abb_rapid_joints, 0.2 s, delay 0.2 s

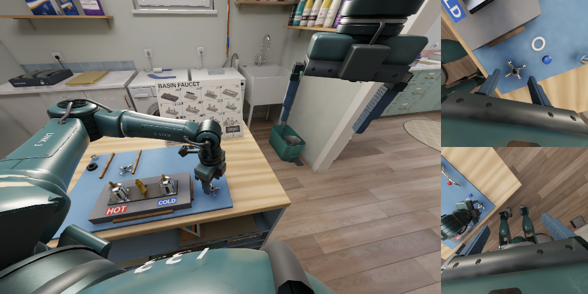R joints 128 25 -94 95 -55 99 -108, 388 -66 358, 0 0 -100, 0 -100 0, 110. L joints 86 45 -97 118 -97 82 -25, 387 155 61, 0 0 -100, 99 -14 0, 59. Torso joints 416. Base. Camera 109 28 493, 71 25 -66, 33 -94 0
T_ROB_R: MoveAbsJ [128.0,24.8,-94.1,94.9,-54.5,98.7,-108.4], vmax, fine, tool0;
T_ROB_R: g_MoveTo 110.0;
T_ROB_L: MoveAbsJ [85.9,45.0,-97.4,117.6,-97.3,82.3,-24.7], vmax, fine, tool0;
T_ROB_L: g_MoveTo 59.1;
Set_torso [416.4];
Set_base [0.0,0.0,0.0];

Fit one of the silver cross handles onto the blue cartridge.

T_ROB_L: MoveAbsJ [82.7,44.4,-99.1,116.2,-101.1,79.7,-24.8], vmax, fine, tool0;
Set_base [0.1,0.0,0.0];
